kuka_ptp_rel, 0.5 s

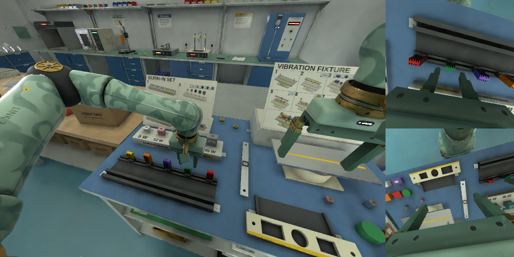R joints 137 43 -103 115 -97 110 -146, 413 -175 238, 0 0 -100, 0 100 0, 110. L joints 115 31 -113 111 121 -85 101, 452 123 54, 0 0 -100, -1 100 0, 45. Torso joints 273. Base. Camera 175 24 457, 74 22 -63, 28 -96 0

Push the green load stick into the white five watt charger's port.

R: PTP_REL {A1 0.02, A2 0.04, A3 0.02, A4 0.07, A5 0.01, A6 0.00, A7 0.03}
L: PTP_REL {A1 -0.77, A2 0.04, A3 -0.38, A4 0.52, A5 -1.39, A6 0.74, A7 0.44}
